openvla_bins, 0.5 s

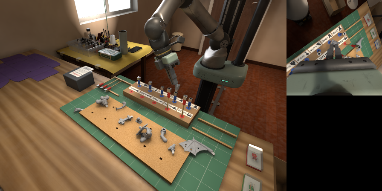R 131 -60 639, 40 84 37, 34 24 -91, 5. Base. Camera 491, 0 -79 -61

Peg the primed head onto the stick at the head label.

128 135 133 129 123 128 15 128 128 128
